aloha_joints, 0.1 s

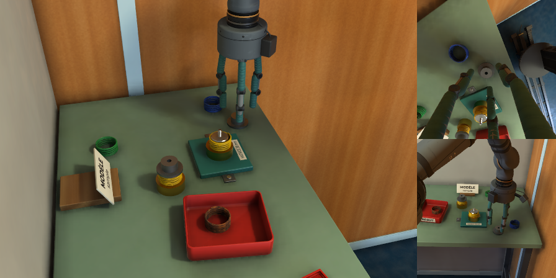R joints 56 -17 61 82 -11 43 -156, 487 -406 46, 0 0 -100, -96 -27 0, 63. Torso joints 882. Camera 761 396 580, -20 -78 -59, -97 25 0
[0.980, -0.297, 1.071, 1.425, -0.194, 0.751, -2.720, 0.49, 0.882]

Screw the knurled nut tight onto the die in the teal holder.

[0.978, -0.295, 1.091, 1.415, -0.191, 0.738, -2.716, 0.49, 0.882]
